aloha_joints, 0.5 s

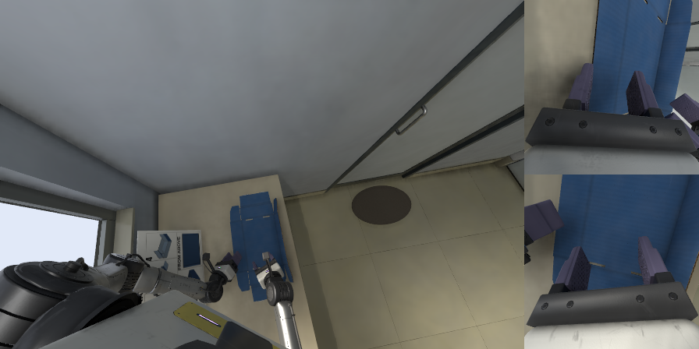R joints -29 4 -30 90 15 -29 141, 173 1 84, 37 51 -78, 80 -60 -1, 64. L joints -8 25 -82 74 -72 -60 -5, 138 130 38, 79 -9 -60, 40 -66 63, 46. Torso joints 634. Base. Head 23 69. Camera 211 22 997, 33 14 -93, 39 -92 0
[-0.142, 0.440, -1.438, 1.286, -1.254, -1.053, -0.091, 0.49, -0.508, 0.073, -0.517, 1.579, 0.269, -0.506, 2.454, 0.68, 0.634, 0.000, 0.000, 0.000, 0.405, 1.201]

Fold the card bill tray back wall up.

[-0.142, 0.440, -1.437, 1.287, -1.254, -1.053, -0.091, 0.49, -0.331, 0.186, -0.689, 1.605, 0.345, -0.746, 2.340, 0.68, 0.634, 0.000, 0.000, 0.000, 0.404, 1.200]
